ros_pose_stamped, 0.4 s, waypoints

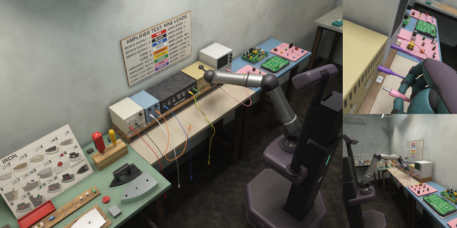R 645 47 902, 35 -12 -93, -2 -99 12, 0, tips 19 36 106, 19 56 108, 7 45 63, -10 43 56, -22 42 51. Base. Camera -496 1310 2113, 60 -46 -65, -65 -76 -6
pose: {position: {x: 0.6450, y: 0.0467, z: 0.9016}, orientation: {x: 0.982, y: -0.001, z: 0.177, w: 0.062}}
gripper: {position: 0.0000}
thumb: {thumb_x: 0.0186, thumb_y: 0.0356, thumb_z: 0.1060}
index: {index_x: 0.0187, index_y: 0.0555, index_z: 0.1076}
middle: {middle_x: 0.0066, middle_y: 0.0447, middle_z: 0.0626}
ring: {ring_x: -0.0101, ring_y: 0.0435, ring_z: 0.0557}
little: {little_x: -0.0218, little_y: 0.0418, little_z: 0.0505}
base: {forward: 0.0000, left: 0.0000, turn_left: 0.000}

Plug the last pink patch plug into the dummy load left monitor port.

pose: {position: {x: 0.6630, y: 0.0460, z: 0.8986}, orientation: {x: 0.986, y: -0.014, z: 0.155, w: 0.065}}
thumb: {thumb_x: 0.0199, thumb_y: 0.0437, thumb_z: 0.1021}
index: {index_x: 0.0202, index_y: 0.0481, index_z: 0.1035}
middle: {middle_x: 0.0066, middle_y: 0.0444, middle_z: 0.0632}
ring: {ring_x: -0.0103, ring_y: 0.0437, ring_z: 0.0556}
little: {little_x: -0.0211, little_y: 0.0409, little_z: 0.0512}
base: {forward: -0.0002, left: -0.0002, turn_left: 0.000}
